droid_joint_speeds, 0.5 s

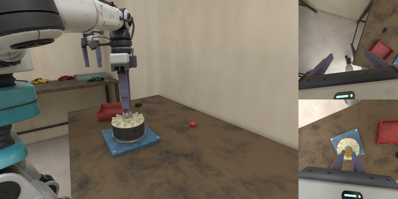R joints 67 98 -57 126 99 -96 -100, 299 -423 131, 0 0 -100, 78 63 0, 31. L joints 125 16 -113 76 125 -88 52, 500 80 239, 0 0 -100, 0 -100 0, 128. Torso joints 348. Base. Camera -35 -801 292, 74 61 -29, 63 -78 -5

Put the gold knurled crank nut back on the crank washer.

[-0.02, 0.01, -0.03, 0.01, -0.02, 0.05, 0.00, 1.00, 0.00, 0.00, 0.00, 0.00, 0.00, 0.00, 0.00, 0.00, 0.000, 0.000, 0.000, 0.000]
